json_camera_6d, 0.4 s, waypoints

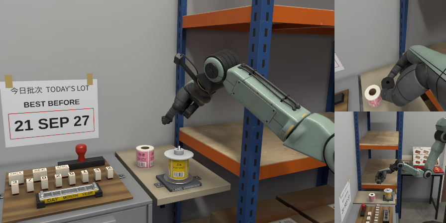R 5 19 955, -62 73 29, 21 -20 96, 14, tips 21 34 149, 20 81 150, 9 54 76, -14 52 67. Base. Camera 1270, 2 -98 -21
{"arm": {"position": [0.005, 0.019, 0.955], "rotation": [-0.759, -0.651, 0.032, 0.214, -0.203, 0.955], "gripper": 0.014, "thumb": [0.021, 0.034, 0.149], "index": [0.020, 0.081, 0.150], "middle": [0.009, 0.054, 0.076], "ring": [-0.014, 0.052, 0.067]}, "base": [0.000, 0.000, 0.000]}

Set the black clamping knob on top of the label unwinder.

{"arm": {"position": [0.034, 0.042, 0.888], "rotation": [-0.773, -0.630, -0.074, 0.077, -0.208, 0.975], "gripper": 0.001, "thumb": [0.022, 0.047, 0.146], "index": [0.022, 0.070, 0.147], "middle": [0.008, 0.054, 0.076], "ring": [-0.014, 0.052, 0.067]}, "base": [0.000, 0.000, 0.000]}
